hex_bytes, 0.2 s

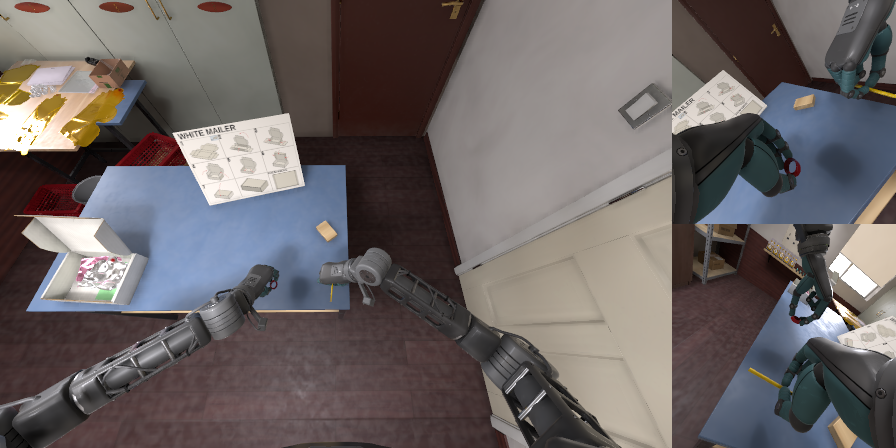R -12 748 150, -1 100 0, -99 -1 13, 0, tips 17 38 106, 19 54 107, 6 44 65, -10 42 58. L -206 720 143, 0 100 5, -26 5 -97, 17, tips 15 -28 124, 24 -64 126, 6 -57 125, -10 -43 57. Base. Head 0 64. Camera 1621, 0 90 44, 100 0 0

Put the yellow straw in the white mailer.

7E07C676A8057FB9A3FEF800800800800800800800800800800800800800800800800800800F96800800800800800800800800800800800800800800800800800
